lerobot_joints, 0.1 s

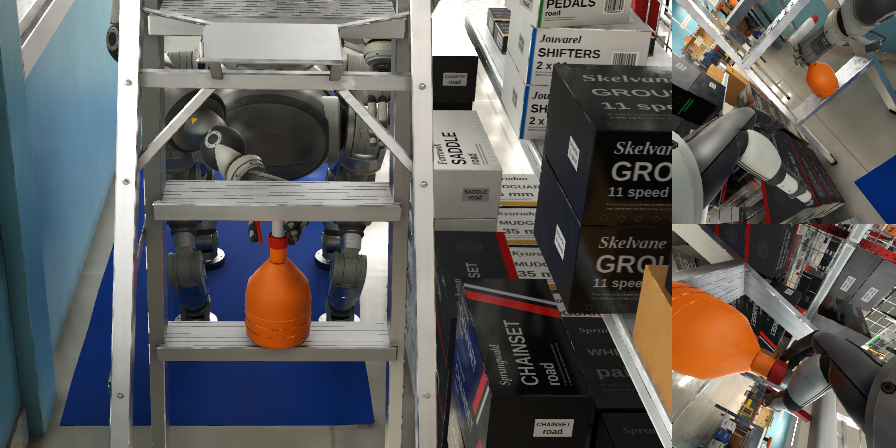R joints 54 10 -42 73 -32 -2 -29, 741 21 540, 94 -6 -34, 6 100 1, 41, tips 14 8 105, 18 63 106, 3 61 105, -11 57 102, -23 59 92. L joints 6 22 -10 139 -4 -64 25, 470 188 604, 0 0 -100, -100 0 0, 81, tips 13 10 103, 18 -89 104, 3 -89 105, -11 -90 102, -24 -88 86. Torso joints 71. Camera 2254 34 1327, -89 5 -45, 4 100 3
{"right_j1.pos": 54.4, "right_j2.pos": 10.0, "right_j3.pos": -41.9, "right_j4.pos": 73.2, "right_j5.pos": -32.1, "right_j6.pos": -2.1, "right_j7.pos": -29.3, "right_grip.pos": 51, "right_thumb_x.pos": 14.2, "right_thumb_y.pos": 8.4, "right_thumb_z.pos": 104.8, "right_index_x.pos": 17.7, "right_index_y.pos": 63.0, "right_index_z.pos": 105.8, "right_middle_x.pos": 2.8, "right_middle_y.pos": 60.8, "right_middle_z.pos": 104.8, "right_ring_x.pos": -10.7, "right_ring_y.pos": 57.1, "right_ring_z.pos": 102.3, "right_little_x.pos": -22.9, "right_little_y.pos": 58.7, "right_little_z.pos": 92.1, "left_j1.pos": 6.1, "left_j2.pos": 21.6, "left_j3.pos": -9.5, "left_j4.pos": 138.6, "left_j5.pos": -3.7, "left_j6.pos": -63.6, "left_j7.pos": 24.9, "left_grip.pos": 100, "left_thumb_x.pos": 12.6, "left_thumb_y.pos": 10.3, "left_thumb_z.pos": 103.3, "left_index_x.pos": 17.8, "left_index_y.pos": -89.0, "left_index_z.pos": 104.3, "left_middle_x.pos": 3.4, "left_middle_y.pos": -89.5, "left_middle_z.pos": 105.3, "left_ring_x.pos": -10.6, "left_ring_y.pos": -90.1, "left_ring_z.pos": 102.1, "left_little_x.pos": -23.7, "left_little_y.pos": -87.8, "left_little_z.pos": 85.8, "t1.pos": 70.5}

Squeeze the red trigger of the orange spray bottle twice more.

{"right_j1.pos": 54.5, "right_j2.pos": 10.1, "right_j3.pos": -42.0, "right_j4.pos": 73.3, "right_j5.pos": -32.0, "right_j6.pos": -2.2, "right_j7.pos": -29.3, "right_grip.pos": 52, "right_thumb_x.pos": 14.2, "right_thumb_y.pos": 7.4, "right_thumb_z.pos": 104.8, "right_index_x.pos": 17.5, "right_index_y.pos": 62.9, "right_index_z.pos": 105.4, "right_middle_x.pos": 2.9, "right_middle_y.pos": 61.2, "right_middle_z.pos": 104.5, "right_ring_x.pos": -10.6, "right_ring_y.pos": 58.4, "right_ring_z.pos": 102.3, "right_little_x.pos": -22.9, "right_little_y.pos": 60.1, "right_little_z.pos": 92.1, "left_j1.pos": 6.1, "left_j2.pos": 21.6, "left_j3.pos": -9.5, "left_j4.pos": 138.5, "left_j5.pos": -3.7, "left_j6.pos": -63.6, "left_j7.pos": 24.9, "left_grip.pos": 100, "left_thumb_x.pos": 12.6, "left_thumb_y.pos": 10.3, "left_thumb_z.pos": 103.3, "left_index_x.pos": 17.7, "left_index_y.pos": -89.0, "left_index_z.pos": 104.3, "left_middle_x.pos": 3.4, "left_middle_y.pos": -89.5, "left_middle_z.pos": 105.3, "left_ring_x.pos": -10.6, "left_ring_y.pos": -90.1, "left_ring_z.pos": 102.1, "left_little_x.pos": -23.7, "left_little_y.pos": -87.8, "left_little_z.pos": 85.8, "t1.pos": 70.6}
